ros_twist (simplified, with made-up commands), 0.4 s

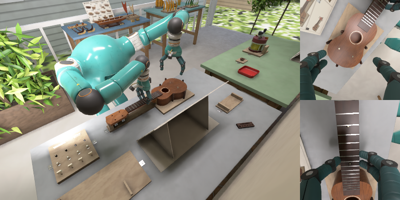R 375 7 77, 0 1 -100, -98 19 1, 37, tips 0 -28 145, 12 26 147, -12 27 147. L 418 198 199, 0 0 -100, -94 -33 0, 101, tips 0 59 145, 12 -58 147, -12 -58 147. Base. Camera 818 -424 646, -50 53 -68, 75 66 -3

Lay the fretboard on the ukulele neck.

right_twist: {linear: {x: 0.000, y: 0.000, z: 0.000}, angular: {x: 0.00, y: 0.00, z: 0.00}}
right_gripper: {position: 0.046}
right_thumb: {thumb_x: 0.000, thumb_y: -0.040, thumb_z: 0.008}
right_index: {index_x: 0.000, index_y: 0.034, index_z: 0.006}
right_middle: {middle_x: 0.000, middle_y: 0.035, middle_z: 0.007}
left_twist: {linear: {x: 0.000, y: 0.000, z: 0.000}, angular: {x: 0.00, y: 0.00, z: 0.00}}
left_gripper: {position: 0.101}
left_thumb: {thumb_x: 0.000, thumb_y: 0.000, thumb_z: 0.000}
left_index: {index_x: 0.000, index_y: 0.000, index_z: 0.000}
left_middle: {middle_x: 0.000, middle_y: 0.000, middle_z: 0.000}
cmd_vel: {linear: {x: 0.000, y: 0.000}, angular: {z: 0.000}}
